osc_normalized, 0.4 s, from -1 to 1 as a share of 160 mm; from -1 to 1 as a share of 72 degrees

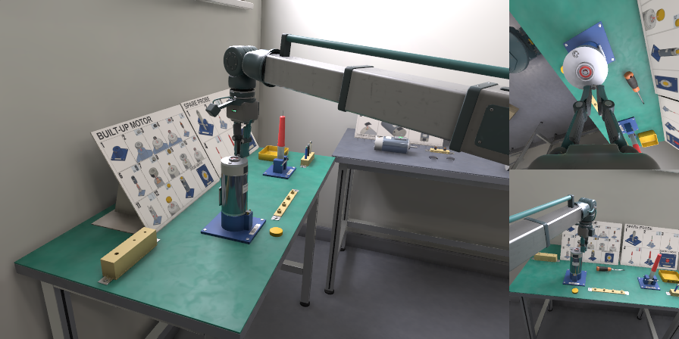R 802 -345 211, 0 0 -100, 91 -40 0, 8. Base. Camera 452 498 500, 33 -88 -35, -93 -35 2

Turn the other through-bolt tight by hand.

[0.023, -0.009, -0.001, 0.000, -0.001, 0.330, 0.74, 0.000, 0.000, 0.000]
